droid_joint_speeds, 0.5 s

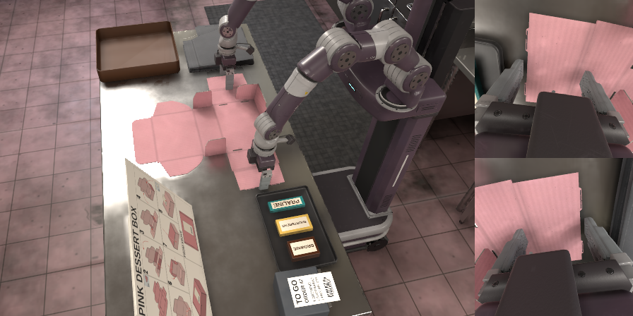R joints 8 50 12 87 6 29 -14, 516 -241 19, 5 5 -100, 0 -100 -5, 93. L joints 9 41 30 75 7 32 -15, 514 246 19, 5 -5 -100, 0 -100 5, 92. Torso joints 767. Base. Camera 791 1061 1086, -16 -63 -76, -97 23 1

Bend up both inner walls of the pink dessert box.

[-0.04, 0.03, 0.01, -0.02, 0.00, -0.01, 0.04, 0.02, -0.04, 0.03, 0.00, -0.02, 0.00, -0.01, 0.04, 0.02, -0.001, 0.000, 0.000, 0.000]
